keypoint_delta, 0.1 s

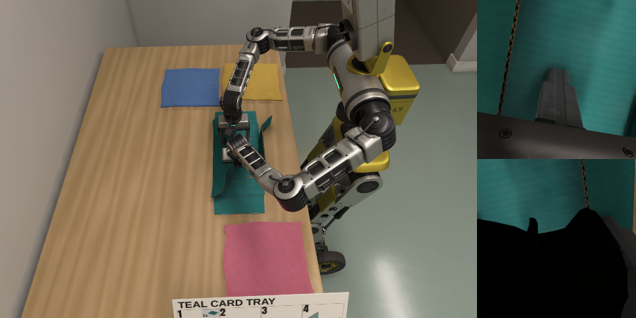R -15 1074 936, 4 100 0, -100 4 -4, 91. L -5 1111 844, -1 94 35, 100 0 4, 0. Base. Camera 1128, 0 79 61, 100 0 0

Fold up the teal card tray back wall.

R499506500500498501509503501 L499513500501500499501500499 B500500500
